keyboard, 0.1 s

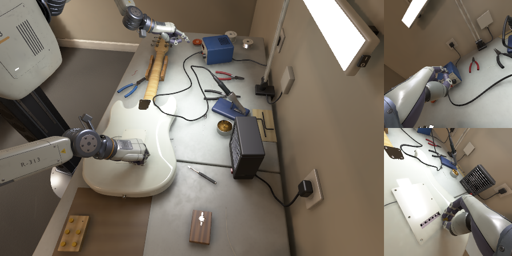R -185 636 356, 0 100 0, 90 0 43, 2, tips 13 38 124, 24 55 125, 6 55 125, -10 40 60, -21 40 55. L -79 578 938, 36 93 9, -90 37 -22, 0, tips 33 -78 94, 29 -110 121, 5 -40 64, -10 -37 59, -22 -37 54. Base. Camera 716, 0 79 61, 100 0 0

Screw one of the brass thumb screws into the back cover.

R> e10 x2 ring 0 1 -1
